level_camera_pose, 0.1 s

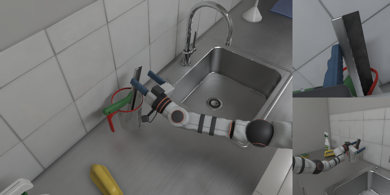R -66 628 627, -72 -19 66, 58 35 73, 96. Camera 833, -3 75 66, 100 4 0
R484657407428481566558535573096

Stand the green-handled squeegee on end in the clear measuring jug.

R483657406428481566558535573096
